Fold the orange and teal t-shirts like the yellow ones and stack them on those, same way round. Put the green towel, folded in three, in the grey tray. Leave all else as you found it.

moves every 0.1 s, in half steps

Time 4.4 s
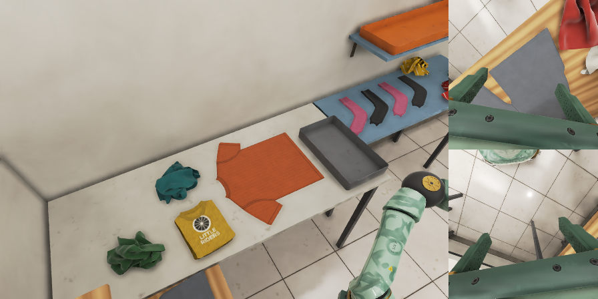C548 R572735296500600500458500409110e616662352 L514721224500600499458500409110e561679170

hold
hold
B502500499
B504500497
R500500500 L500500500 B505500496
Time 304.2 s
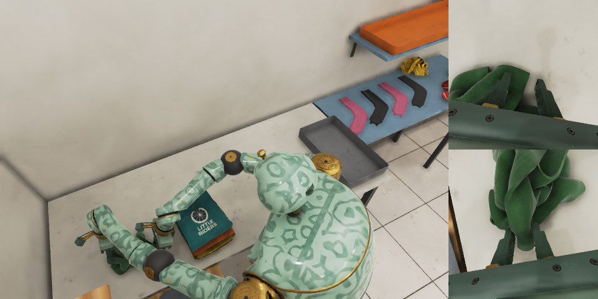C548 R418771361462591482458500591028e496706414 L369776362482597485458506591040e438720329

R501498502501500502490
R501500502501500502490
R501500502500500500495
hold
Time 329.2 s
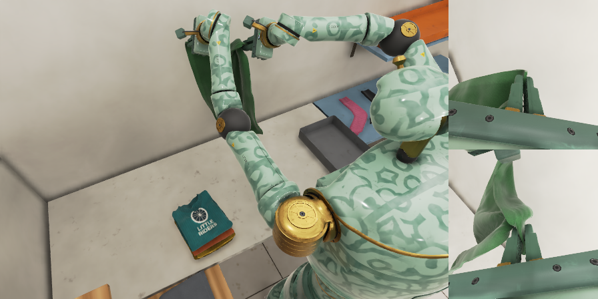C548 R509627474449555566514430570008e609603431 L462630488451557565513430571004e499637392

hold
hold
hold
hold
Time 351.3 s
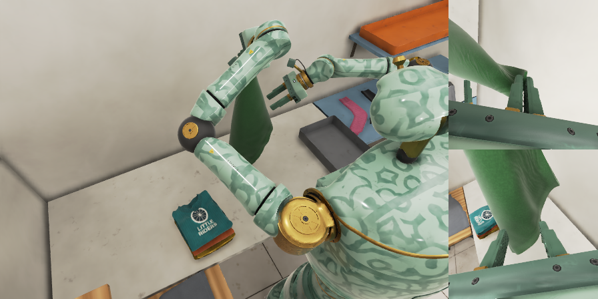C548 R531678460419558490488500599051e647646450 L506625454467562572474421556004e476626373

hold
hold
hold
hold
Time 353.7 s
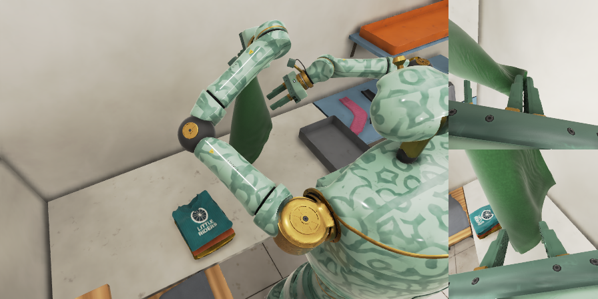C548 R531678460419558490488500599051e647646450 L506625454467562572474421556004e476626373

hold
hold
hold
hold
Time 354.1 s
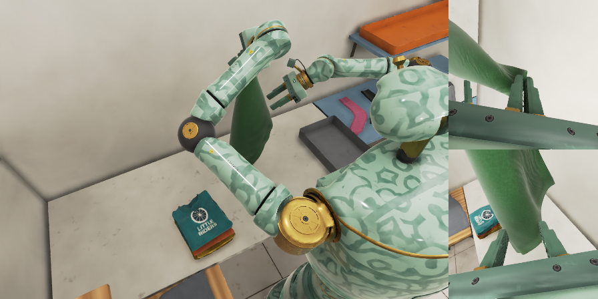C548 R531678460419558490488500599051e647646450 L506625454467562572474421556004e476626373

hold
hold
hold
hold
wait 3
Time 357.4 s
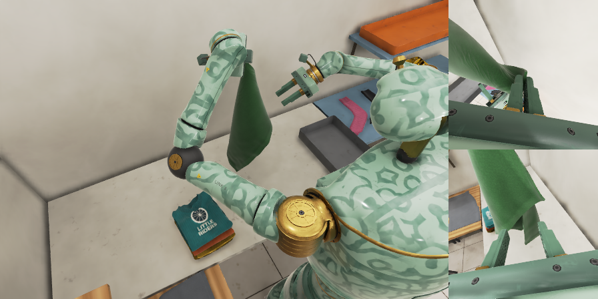C548 R540675461417551477474501597048e654651449 L506625449518561577514421560004e467642366

L500500494500524500500
R503498495499496502500 L500498494500524500500
R501498496499494502500 L500498494500524500500
R501500496501494502500 L500500494500524500500
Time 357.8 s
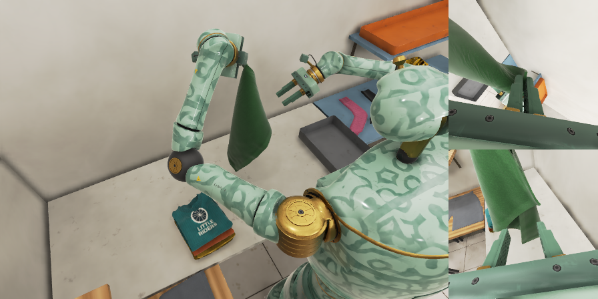C548 R541675461417550474470501596045e654652449 L506625448531561572524421556004e467645366

R501498496501494502500 L500498494500524500500
R500498494499496502500 L502498493500524500500
R500498494499496502500 L502498493502524499500
R500500494499494504500 L500500494501524502500
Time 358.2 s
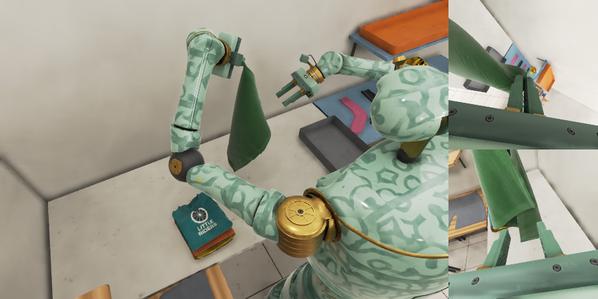C548 R541675460417548471467500594045e654653449 L506625447544561566534421551004e467646366

R498500494 L500500494501524502500
R498498494499494502497 L500498494500524500500
R498498494501494502497 L500498492500522500500
R496500493501496502500 L500498494500522500500
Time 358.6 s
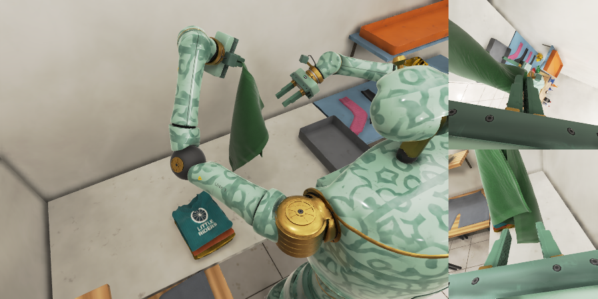C548 R540675459418546468463500593042e653655449 L505624446554561557543421544004e468645367

R496498493499496502500 L500500494500518500500
R498498494 L501500496500516500500
R499500496501498502500 L501498498500510500500
R499500496 L501498498500506500500
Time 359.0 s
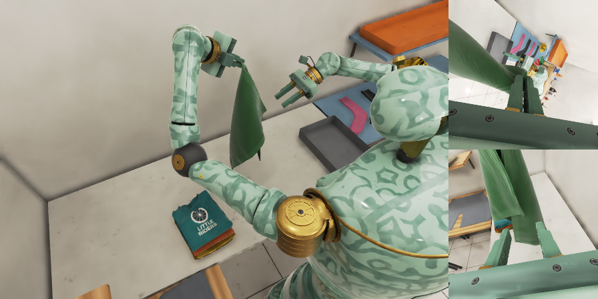C548 R540675458418545466461500592042e652656449 L505625445560561551547421540004e469645369

hold
hold
hold
hold
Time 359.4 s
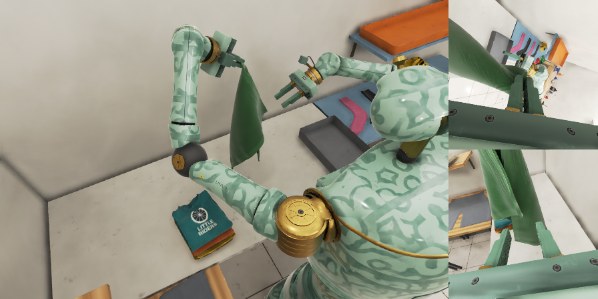C548 R539675457418545466461500592042e652656449 L505625445560561551547421539004e469644369

hold
hold
hold
hold
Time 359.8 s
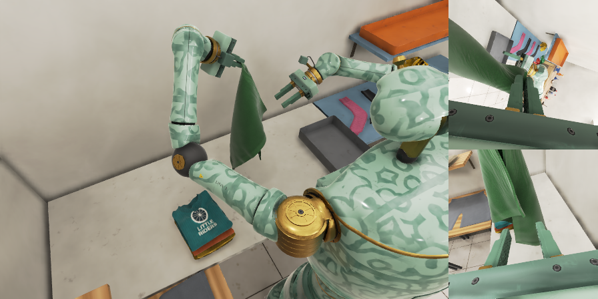C548 R539675457418545466461500592042e652656449 L505625445560561551547421539004e469644369

hold
hold
hold
hold
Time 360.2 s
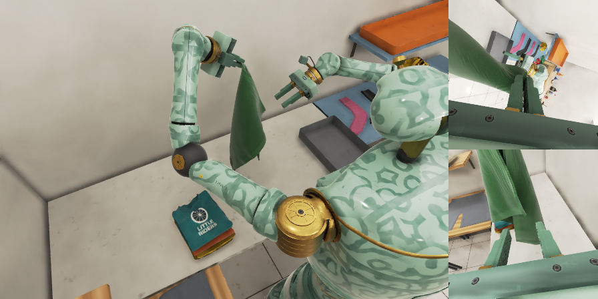C548 R539675457417545466461500592042e652656449 L505625445560561551547421539004e469644369

hold
hold
hold
hold
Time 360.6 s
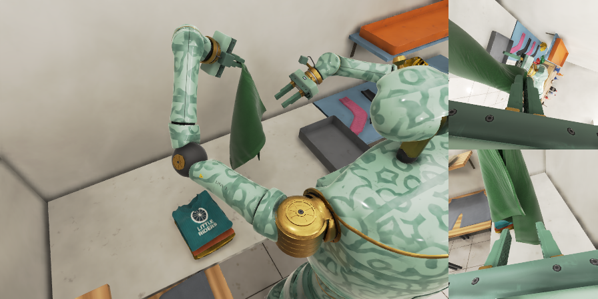C548 R539675457417545466461500592042e652656449 L505625445560561551547421539004e469644369

hold
hold
hold
hold
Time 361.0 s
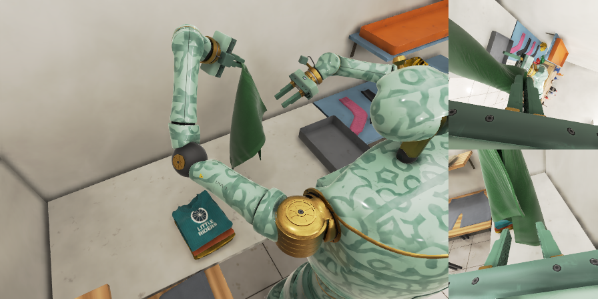C548 R539675457417545466461500592042e652656449 L505625445560561551547421539004e469644369

hold
hold
hold
hold
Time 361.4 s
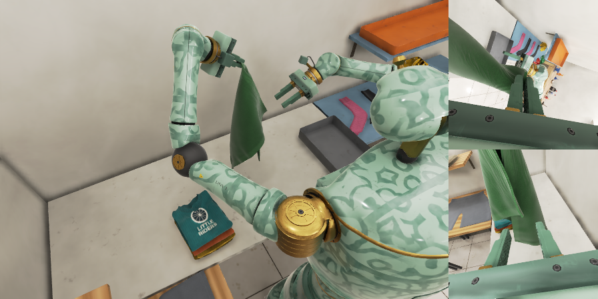C548 R539675457417545466461500592042e652656449 L505625445560561551547421539004e469644369

hold
hold
hold
hold
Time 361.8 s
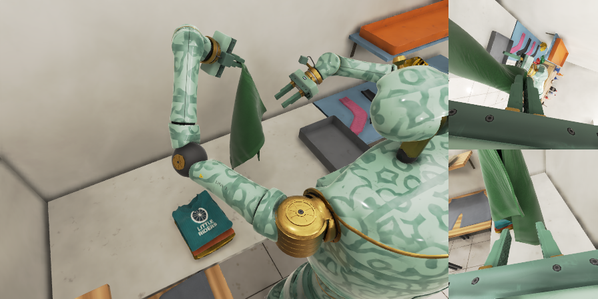C548 R539675457418545466461500592042e652656449 L505625445560561551547421539004e469644369

hold
hold
hold
hold
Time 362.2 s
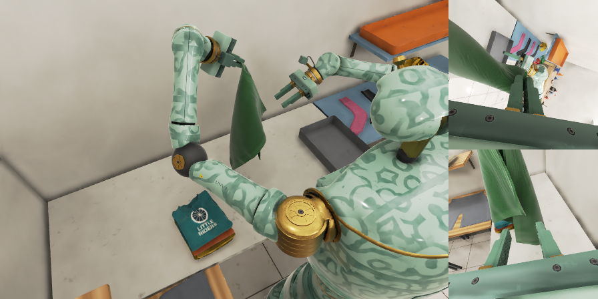C548 R539675457418545466461500592042e652656449 L505625445560561551547421539004e469644369

hold
hold
hold
hold
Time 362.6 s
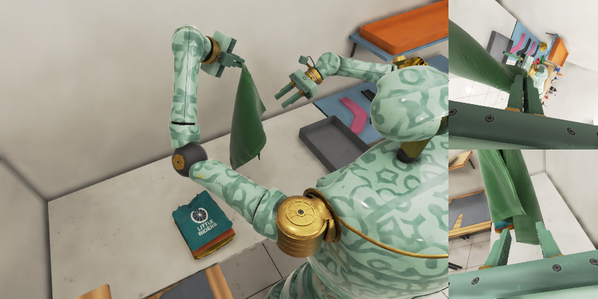C548 R539675457418545466461500592042e652656449 L505625445560561551547421539004e469644369

hold
hold
hold
hold
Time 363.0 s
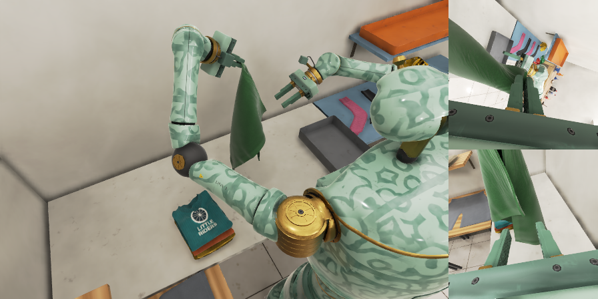C548 R539675457418545466461500592042e652656449 L505625445560561551547421539004e469644369

hold
hold
hold
hold
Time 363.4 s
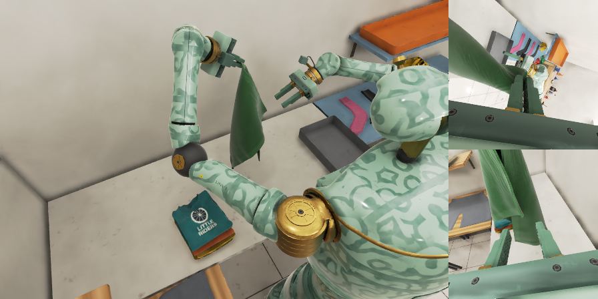C548 R539675457418545466461500592042e652656449 L505625445560561551547421539004e469644369

hold
hold
hold
hold
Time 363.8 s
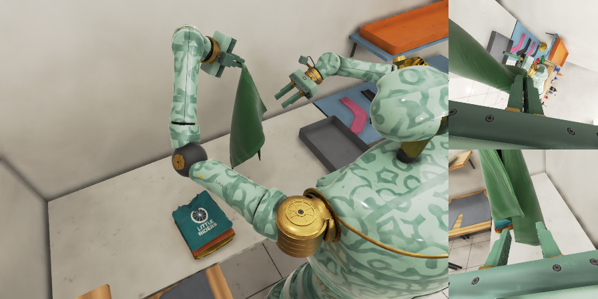C548 R539675457418545466461500592042e652656449 L505625445560561551547421539004e469644369

hold
hold
hold
hold
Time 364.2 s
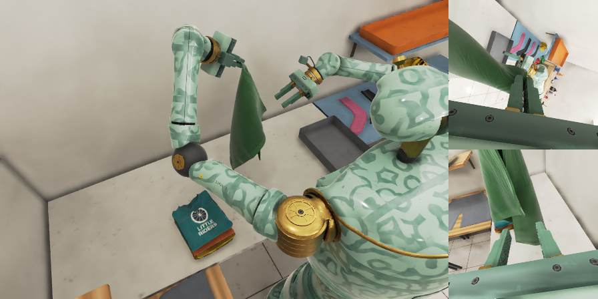C548 R539675457417545466461500592042e652656449 L505625445560561551547421539004e469644369

hold
hold
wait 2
R495498497500498500500
R488498493498496501500
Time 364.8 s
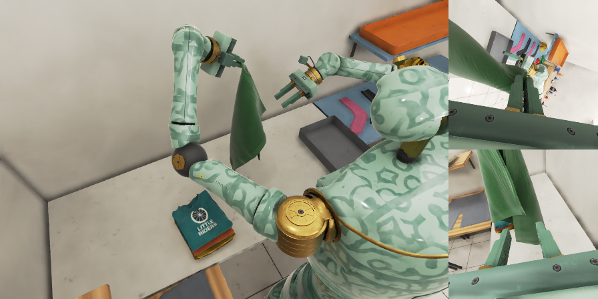C548 R539675457418545465461500592042e652656449 L506625445560561551547421539004e469644369

R478500490499494502500
R469502486499494502500
R464504484499494502500
R463504482499492502497
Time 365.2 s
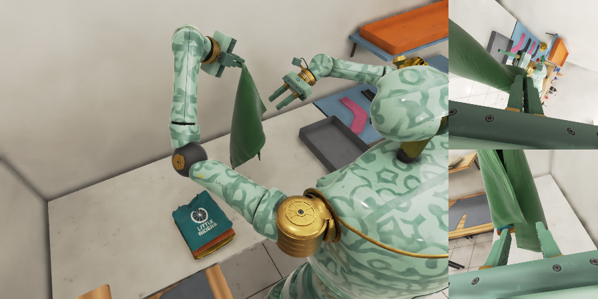C548 R533675455419543461457500590042e645657450 L505625445560561551547421539004e469644369

R466506483
R466510483
R468514482
R472516483
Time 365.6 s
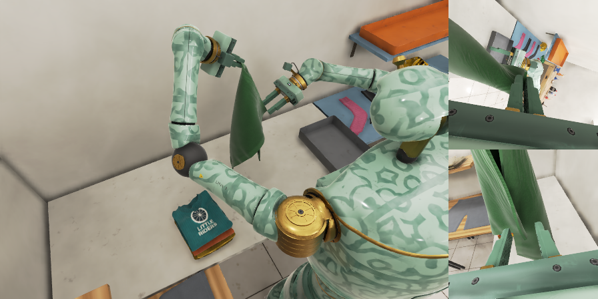C548 R525678451419542459455500589039e638659449 L505625445560561551547421539004e469644369

R480514487
R488510493500500500497
R494504495
hold
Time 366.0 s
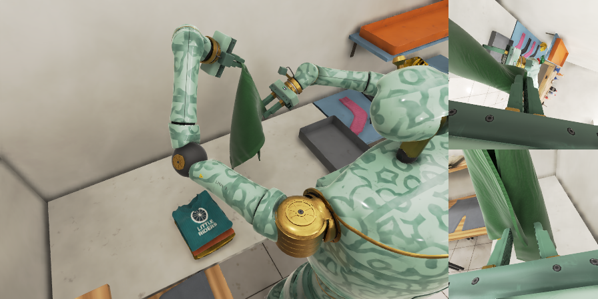C548 R522680449419542459454500589036e635660449 L505625445560561551547421539004e469644369

hold
hold
hold
hold
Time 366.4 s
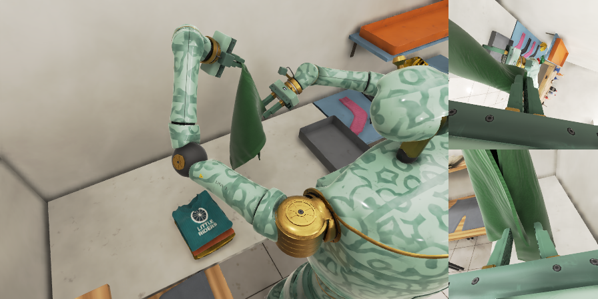C548 R522680449419542459455500589036e635660449 L505625445560561551547421539004e469644369

hold
hold
R502498499500500500465
hold
hold
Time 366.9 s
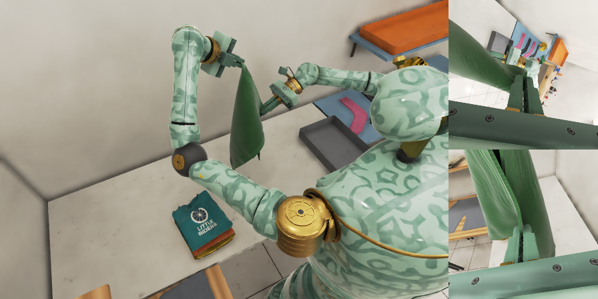C548 R522680449419542459455500589003e636660449 L505625445560561551547421539004e469644369

R499500498
hold
hold
hold
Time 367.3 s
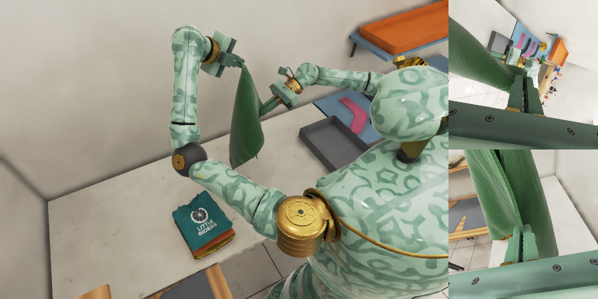C548 R522680449419542459455500589003e635660449 L505625445560561551547421539004e469644369

hold
hold
hold
hold
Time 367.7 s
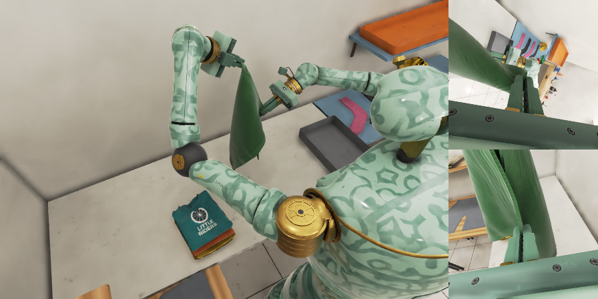C548 R522680449419542459455500589003e635660449 L505625445560561551547421539004e469644369

hold
hold
hold
hold
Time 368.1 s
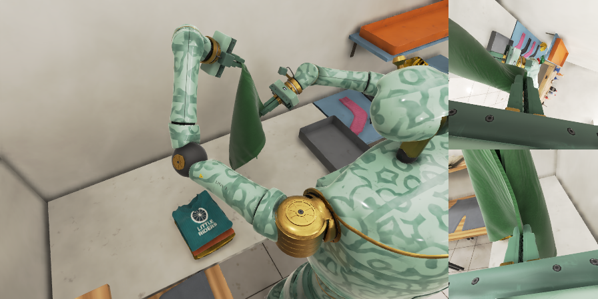C548 R522680449419542459455500589003e635660449 L505625445560561551547421539004e469644369

hold
hold
hold
hold
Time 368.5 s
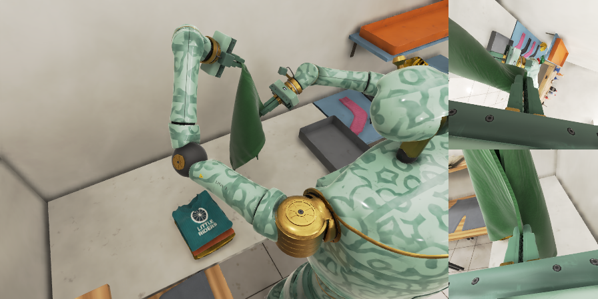C548 R522680449419542459455500589003e635660449 L505625445560561551547421539004e469644369

hold
hold
hold
hold
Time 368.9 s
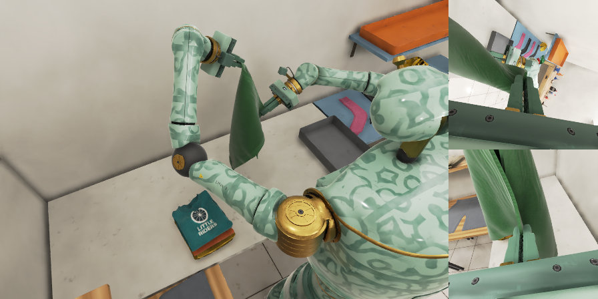C548 R522680449419542459455500589003e635660449 L505625445560561551547421539004e469644369

hold
hold
hold
hold
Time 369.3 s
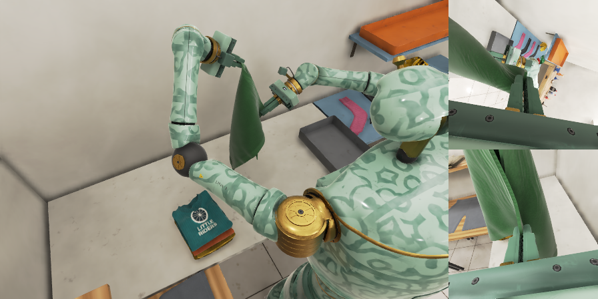C548 R522680449419542459455500589003e635660449 L505625445560561551547421539004e469644369

hold
hold
hold
hold
hold
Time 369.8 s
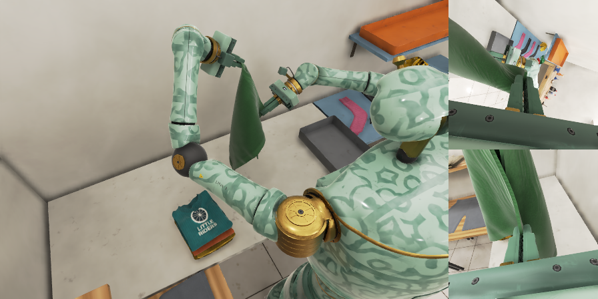C548 R522680449419542459455500589003e635660449 L505625445560561551547421539004e469644369

hold
hold
hold
R505496503502502499500 L500498500500498500500
R509494508506502498500 L499498502500496500500
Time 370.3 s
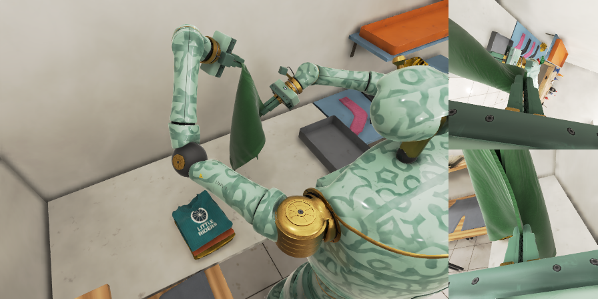C548 R523680450419543460455500589003e636660449 L505625445560561551547421540004e469644369

R515488514509504495500e512474505 L497498505500490500500
R521484523512506492500e519462507 L496500507498484501500
R530478531517508489500 L495500512498480501500
R534474536521508487500 L494500514498476501500
